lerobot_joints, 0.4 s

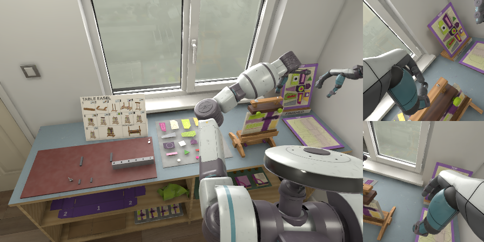R joints 112 55 -44 72 86 -86 10, 847 -463 435, -5 33 -94, 99 15 0, 76, tips 21 10 153, 30 106 155, 6 106 154. L joints 125 5 -66 75 56 -94 52, 840 -185 429, 0 1 -100, -98 18 0, 4, tips 24 -39 134, 27 -73 136, 9 -54 85. Torso joints 377. Base. Camera -215 347 1112, 75 0 -67, 2 -100 2
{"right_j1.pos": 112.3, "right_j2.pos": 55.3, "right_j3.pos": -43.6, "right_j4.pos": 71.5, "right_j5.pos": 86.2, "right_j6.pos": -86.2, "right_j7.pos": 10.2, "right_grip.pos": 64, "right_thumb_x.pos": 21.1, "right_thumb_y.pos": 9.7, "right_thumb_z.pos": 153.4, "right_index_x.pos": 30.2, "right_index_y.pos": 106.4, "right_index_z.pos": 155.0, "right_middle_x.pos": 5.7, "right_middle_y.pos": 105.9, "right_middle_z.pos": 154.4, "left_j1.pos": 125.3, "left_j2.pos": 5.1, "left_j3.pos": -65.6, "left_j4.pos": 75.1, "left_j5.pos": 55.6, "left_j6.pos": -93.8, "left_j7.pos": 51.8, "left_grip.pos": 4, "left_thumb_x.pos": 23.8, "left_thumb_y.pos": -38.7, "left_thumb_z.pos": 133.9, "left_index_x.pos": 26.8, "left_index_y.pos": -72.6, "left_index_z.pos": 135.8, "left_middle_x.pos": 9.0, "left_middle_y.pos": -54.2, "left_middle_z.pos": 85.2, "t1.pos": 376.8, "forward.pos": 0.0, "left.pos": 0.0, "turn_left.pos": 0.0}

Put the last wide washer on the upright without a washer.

{"right_j1.pos": 111.9, "right_j2.pos": 55.4, "right_j3.pos": -43.6, "right_j4.pos": 71.7, "right_j5.pos": 86.3, "right_j6.pos": -85.9, "right_j7.pos": 10.2, "right_grip.pos": 64, "right_thumb_x.pos": 20.9, "right_thumb_y.pos": 10.0, "right_thumb_z.pos": 153.4, "right_index_x.pos": 30.1, "right_index_y.pos": 106.6, "right_index_z.pos": 155.0, "right_middle_x.pos": 5.8, "right_middle_y.pos": 106.1, "right_middle_z.pos": 154.5, "left_j1.pos": 122.5, "left_j2.pos": 3.2, "left_j3.pos": -67.4, "left_j4.pos": 74.3, "left_j5.pos": 52.5, "left_j6.pos": -91.4, "left_j7.pos": 53.5, "left_grip.pos": 0, "left_thumb_x.pos": 24.1, "left_thumb_y.pos": -41.7, "left_thumb_z.pos": 132.9, "left_index_x.pos": 26.9, "left_index_y.pos": -69.9, "left_index_z.pos": 134.7, "left_middle_x.pos": 9.0, "left_middle_y.pos": -54.2, "left_middle_z.pos": 85.1, "t1.pos": 379.9, "forward.pos": 0.1, "left.pos": -0.1, "turn_left.pos": 0.0}
